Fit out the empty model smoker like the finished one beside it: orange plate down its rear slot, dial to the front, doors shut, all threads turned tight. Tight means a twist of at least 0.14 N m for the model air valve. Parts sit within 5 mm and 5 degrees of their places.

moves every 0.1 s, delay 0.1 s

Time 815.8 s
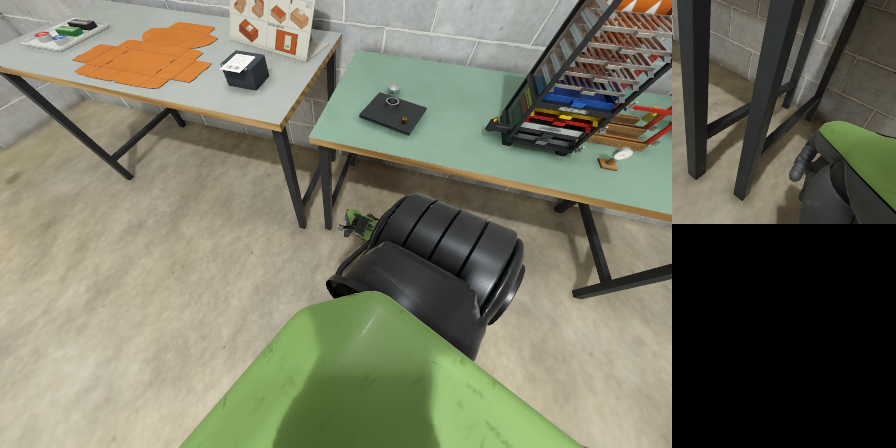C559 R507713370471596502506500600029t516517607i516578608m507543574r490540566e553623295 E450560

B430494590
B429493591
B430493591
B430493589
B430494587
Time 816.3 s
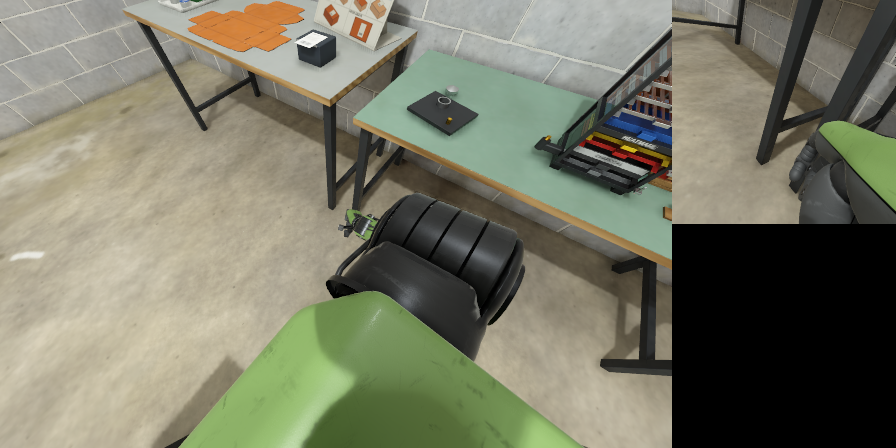C559 R507713370471596502506500600029t516517607i516578608m507543574r490540566e553624295 E450560

B431494587
B432494587
B433493587
B434494584
B436494580
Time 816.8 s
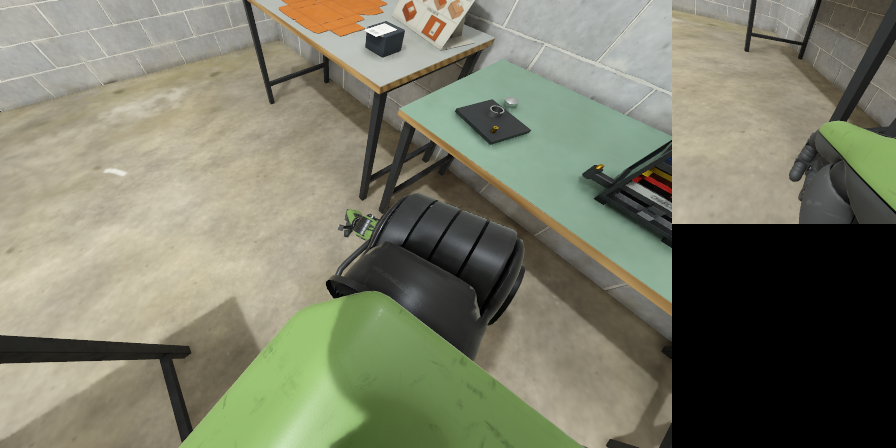C559 R507713370471596502506500600029t516517607i516578608m507543574r490540566e553623295 E450560

B439495577
B441495575
B443495571
B445495567
R501500499 B448496562
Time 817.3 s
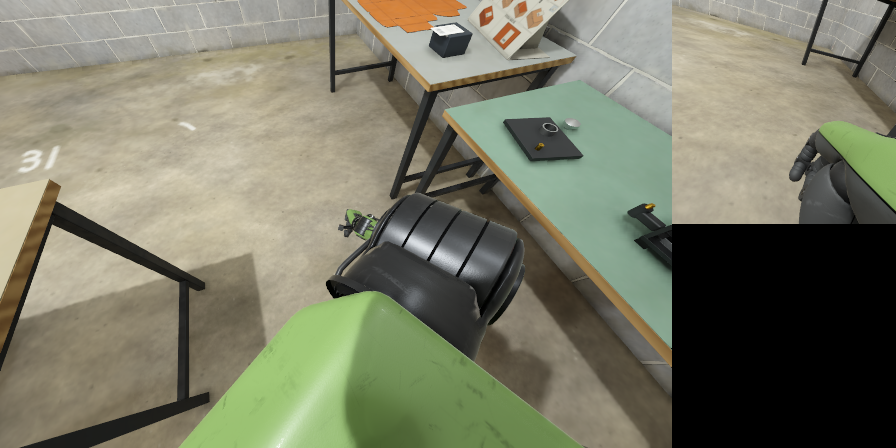C559 R507713370471596502506500600029t516517607i516578608m507543574r490540566e553623295 E450560

B451496557
B455497553
B458497549
B461498544
B465498540
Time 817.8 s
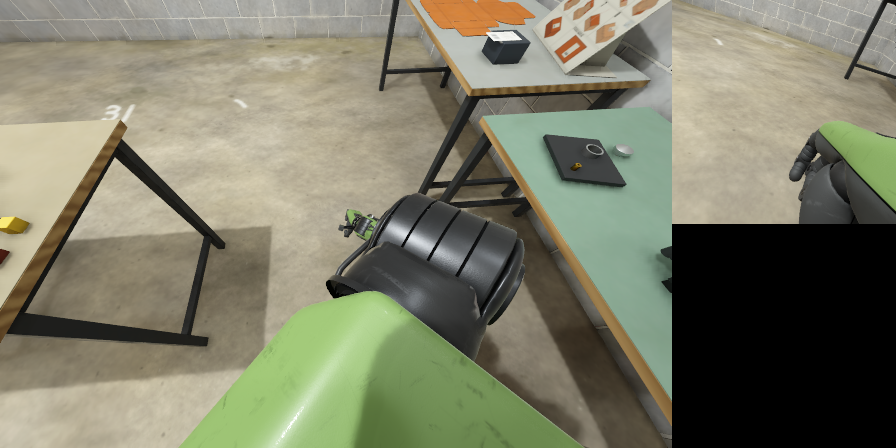C559 R507713370471596502506500600029t516517607i516578608m507543574r490540566e553623295 E450560

R501500500 B469499534
B472499530
B476499524
R500500500 B480499520
B484500515
